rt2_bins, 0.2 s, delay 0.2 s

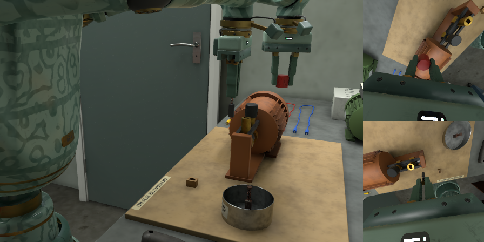R 518 65 220, -1 1 -100, -25 -97 0, 9. L 644 209 223, -1 0 -100, -100 -7 1, 29. Base. Camera 507 -705 383, -13 95 -29, 99 14 1

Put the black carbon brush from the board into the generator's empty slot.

0 135 134 134 128 128 128 255 128 128 128 128 128 128 255 128 128 128
